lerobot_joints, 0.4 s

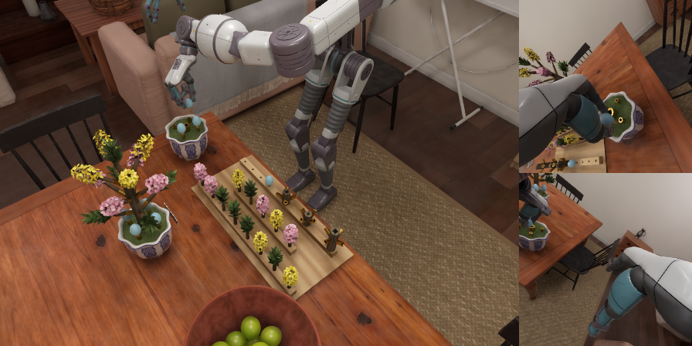R joints -23 67 43 129 65 -73 24, 469 -505 1113, 0 0 -100, 100 0 0, 119, tips 21 -14 152, 30 130 154, 6 130 155. L joints 92 8 -100 92 47 -98 92, 655 -131 974, -7 27 -96, -98 -18 3, 13, tips 21 -33 153, 23 -78 155, 9 -55 83. Torso joints 551. Base. Camera 1184 900 1866, -42 -50 -76, -75 66 -1
{"right_j1.pos": -23.2, "right_j2.pos": 67.4, "right_j3.pos": 43.1, "right_j4.pos": 129.5, "right_j5.pos": 64.9, "right_j6.pos": -72.9, "right_j7.pos": 23.6, "right_grip.pos": 100, "right_thumb_x.pos": 21.3, "right_thumb_y.pos": -13.6, "right_thumb_z.pos": 151.9, "right_index_x.pos": 30.0, "right_index_y.pos": 129.6, "right_index_z.pos": 153.6, "right_middle_x.pos": 5.7, "right_middle_y.pos": 130.3, "right_middle_z.pos": 154.5, "left_j1.pos": 92.4, "left_j2.pos": 7.7, "left_j3.pos": -100.2, "left_j4.pos": 92.5, "left_j5.pos": 47.0, "left_j6.pos": -97.8, "left_j7.pos": 92.4, "left_grip.pos": 11, "left_thumb_x.pos": 21.5, "left_thumb_y.pos": -32.7, "left_thumb_z.pos": 153.0, "left_index_x.pos": 23.2, "left_index_y.pos": -78.3, "left_index_z.pos": 155.3, "left_middle_x.pos": 9.1, "left_middle_y.pos": -54.7, "left_middle_z.pos": 82.9, "t1.pos": 550.7, "forward.pos": 0.0, "left.pos": 0.0, "turn_left.pos": 0.0}

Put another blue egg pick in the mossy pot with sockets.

{"right_j1.pos": -23.2, "right_j2.pos": 67.3, "right_j3.pos": 43.1, "right_j4.pos": 129.4, "right_j5.pos": 65.0, "right_j6.pos": -72.8, "right_j7.pos": 23.5, "right_grip.pos": 100, "right_thumb_x.pos": 21.2, "right_thumb_y.pos": -13.5, "right_thumb_z.pos": 151.9, "right_index_x.pos": 30.0, "right_index_y.pos": 129.5, "right_index_z.pos": 153.6, "right_middle_x.pos": 5.7, "right_middle_y.pos": 130.2, "right_middle_z.pos": 154.5, "left_j1.pos": 92.0, "left_j2.pos": 7.7, "left_j3.pos": -100.3, "left_j4.pos": 91.3, "left_j5.pos": 46.3, "left_j6.pos": -96.7, "left_j7.pos": 91.8, "left_grip.pos": 0, "left_thumb_x.pos": 21.7, "left_thumb_y.pos": -36.8, "left_thumb_z.pos": 152.2, "left_index_x.pos": 23.6, "left_index_y.pos": -72.8, "left_index_z.pos": 154.1, "left_middle_x.pos": 9.0, "left_middle_y.pos": -54.7, "left_middle_z.pos": 82.8, "t1.pos": 550.8, "forward.pos": 0.0, "left.pos": 0.3, "turn_left.pos": 0.0}
